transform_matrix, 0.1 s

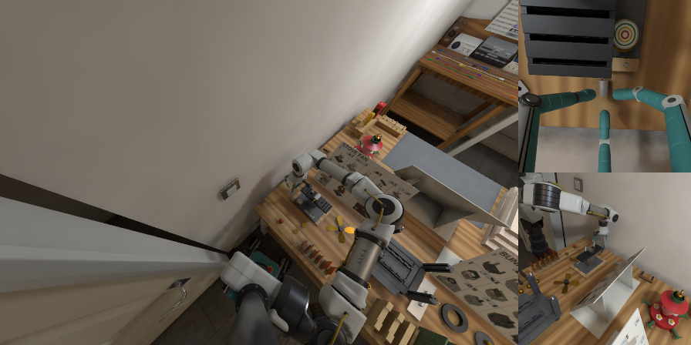R 533 89 44, 0 0 -100, -75 66 0, 27, tips 0 -20 199, 17 10 199, -17 10 200. Base. Camera 85 32 1023, 39 26 -88, 54 -84 0
matrix: -0.665 -0.747 -0.002 0.533 -0.747 0.665 0.003 0.089 -0.001 0.003 -1.000 0.044; gripper: 0.027; thumb: 0.000 -0.020 0.199; index: 0.017 0.010 0.199; middle: -0.017 0.010 0.200
base: 0.000 0.000 0.000

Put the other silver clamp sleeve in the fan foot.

matrix: -0.665 -0.747 -0.001 0.536 -0.747 0.665 0.003 0.088 -0.001 0.003 -1.000 0.024
